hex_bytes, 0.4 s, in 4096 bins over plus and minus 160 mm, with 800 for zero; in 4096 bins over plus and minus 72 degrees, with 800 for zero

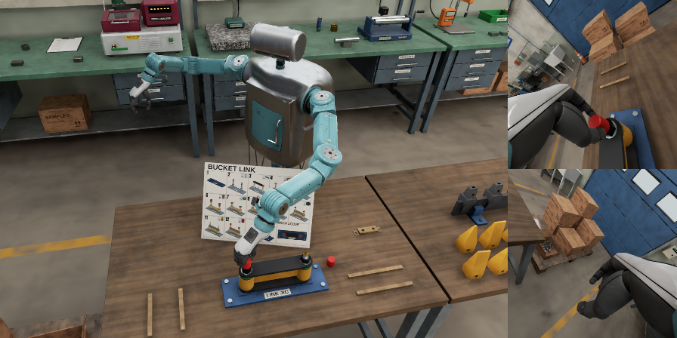R -500 845 1501, 0 100 0, -83 0 -55, 26, tips 15 19 124, 15 75 125, 6 44 74. L -9 954 739, 1 100 1, 72 -1 70, 13, tips 16 -26 124, 15 -63 125, 7 -45 63. Base. Camera 1118, 1 62 79, 100 -2 0

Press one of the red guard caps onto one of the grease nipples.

800800800800800800BA4800800800800800800800800800800800800800800800BD87FB8CA8167F572F815801807837800800800
